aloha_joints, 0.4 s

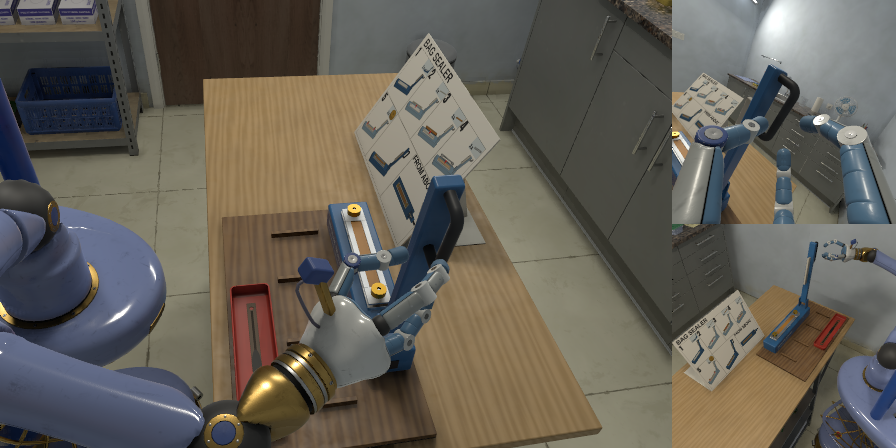R joints -109 -63 -103 74 37 60 1, 647 -107 379, 53 84 9, 84 -52 -15, 42, tips 0 -29 147, 25 14 147, -25 14 146. Torso joints 456. Base. Camera 619 -518 818, -11 72 -68, 97 21 7
[-1.894, -1.108, -1.792, 1.291, 0.653, 1.042, 0.016, 0.30, 0.000, -0.029, 0.147, 0.025, 0.014, 0.147, -0.025, 0.014, 0.146, 0.456, 0.000, 0.000, 0.000]

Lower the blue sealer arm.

[-1.900, -1.107, -1.790, 1.293, 0.654, 1.031, 0.014, 0.30, 0.000, -0.029, 0.147, 0.025, 0.014, 0.147, -0.025, 0.014, 0.146, 0.456, 0.000, 0.000, 0.000]
